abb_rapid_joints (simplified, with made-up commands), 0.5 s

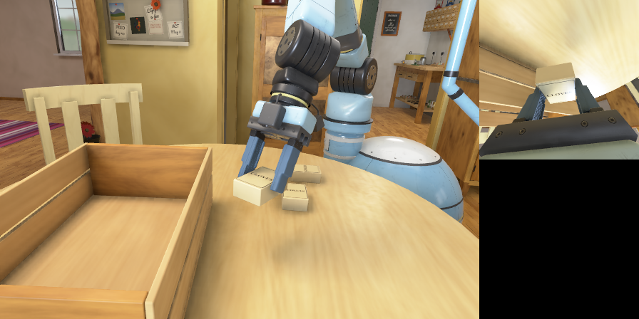R joints -57 42 23 92 -53 26 55, 436 770 889, 26 43 -87, -85 52 0, 54. Camera 411 1231 1091, 13 -93 -35, -99 -14 3
MoveAbsJ [-56.9,42.4,22.6,92.2,-52.6,26.3,55.0], v10, fine, tool0;
g_MoveTo 54.0;

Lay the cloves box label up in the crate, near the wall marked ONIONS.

MoveAbsJ [-40.3,47.8,42.3,80.3,-45.0,36.0,21.5], v300, fine, tool0;
g_MoveTo 51.0;
